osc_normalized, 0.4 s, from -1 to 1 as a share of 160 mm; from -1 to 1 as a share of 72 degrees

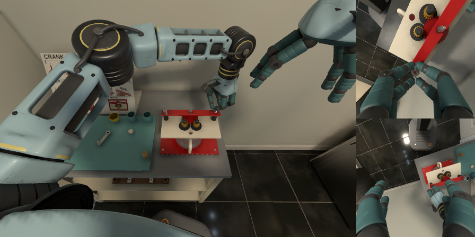R 403 -119 420, 0 0 -100, 0 100 0, 112, tips 19 -66 131, 19 66 131, -19 66 131, -19 -66 131. L 521 -8 206, -1 0 -100, 68 73 -1, 0, tips 19 7 131, 19 -8 131, -19 -7 130, -19 7 130. Base. Camera 126 23 586, 60 19 -78, 30 -95 0

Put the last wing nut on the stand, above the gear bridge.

[0.000, 0.000, 0.000, 0.000, 0.000, 0.000, -1.00, 0.000, 0.000, 0.000, 0.000, 0.000, 0.000, 0.000, 0.000, 0.000, 0.000, 0.000, 0.000, 0.001, -0.007, -0.007, 0.013, 0.011, 0.000, 1.00, 0.000, 0.000, 0.000, 0.000, 0.000, 0.000, 0.000, 0.000, 0.000, 0.000, 0.000, 0.000, 0.000, 0.000, 0.000]
